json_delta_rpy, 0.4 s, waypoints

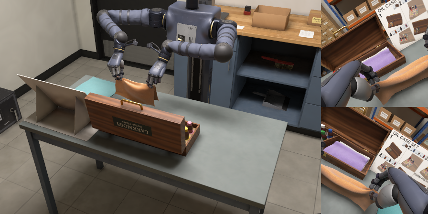R 491 -221 961, 2 18 -98, 100 6 3, 2, tips 16 41 122, 24 58 124, 7 58 124, -10 43 56, -22 42 51. L 479 -27 960, 5 -18 -98, -100 -6 -4, 1, tips 16 -41 122, 23 -58 124, 6 -57 124, -10 -43 56, -22 -42 51. Base. Camera 1839 814 1885, -72 -42 -56, -49 87 -1

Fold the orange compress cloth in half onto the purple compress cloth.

{"right": {"position": {"x": 1.6, "y": 4.6, "z": 3.3}, "rotation": {"roll": 0.0, "pitch": 0.0, "yaw": 0.1}, "grip": 0.00, "thumb": {"thumb_x": 1.0, "thumb_y": 11.9, "thumb_z": -5.2}, "index": {"index_x": -1.3, "index_y": -5.6, "index_z": -2.1}, "middle": {"middle_x": -0.5, "middle_y": -6.2, "middle_z": -2.8}, "ring": {"ring_x": -0.3, "ring_y": -0.6, "ring_z": 0.3}, "little": {"little_x": 0.4, "little_y": 0.0, "little_z": 0.0}}, "left": {"position": {"x": 0.1, "y": 4.1, "z": 3.6}, "rotation": {"roll": 0.1, "pitch": 0.0, "yaw": 0.1}, "grip": 0.00, "thumb": {"thumb_x": 1.2, "thumb_y": -12.8, "thumb_z": -5.1}, "index": {"index_x": -1.2, "index_y": 7.6, "index_z": -2.8}, "middle": {"middle_x": -0.2, "middle_y": 5.7, "middle_z": -2.7}, "ring": {"ring_x": -0.1, "ring_y": -0.3, "ring_z": -0.3}, "little": {"little_x": 0.7, "little_y": 0.8, "little_z": 0.7}}, "base": {"forward": 0.1, "left": 0.0, "turn_left": -0.1}}
